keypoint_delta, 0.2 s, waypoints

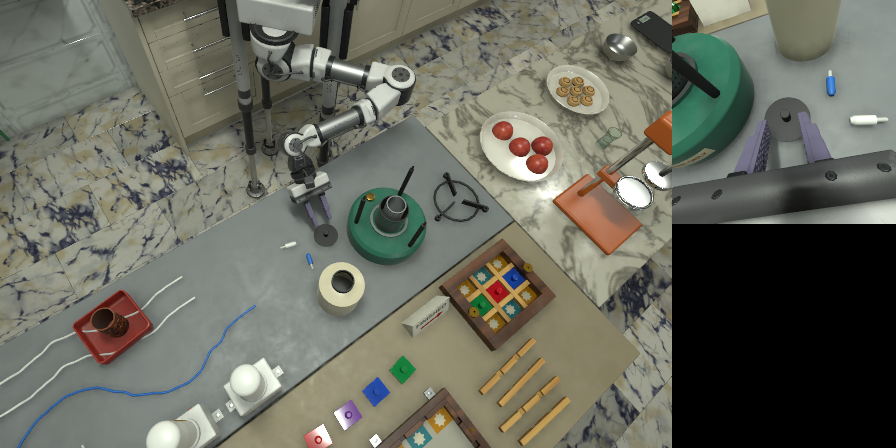R 61 1041 513, 40 67 -63, -85 0 -53, 34. Base. Camera 1104, 9 90 43, 100 -10 0

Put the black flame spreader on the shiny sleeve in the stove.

R511520485 B500500500
